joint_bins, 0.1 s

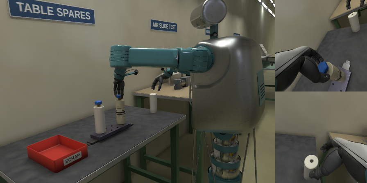R joints 51 50 -42 108 -144 72 -98, 587 -258 187, 22 39 -90, 87 -49 0, 80, tips 15 -1 124, 21 94 125, 4 94 125. L joints 105 43 -104 98 74 -49 35, 577 161 214, -1 1 -100, -88 47 1, 47, tips 15 -15 124, 22 -77 125, 4 -78 125. Torso joints 291. Camera -267 1068 472, 60 -77 -19, -79 -61 -5

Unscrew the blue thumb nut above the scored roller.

128 128 128 128 128 128 128 212 128 128 128 128 128 128 128 128 128 122 128 136 116 157 126 74 124 128 128 128 128 128 128 128 128 128 128
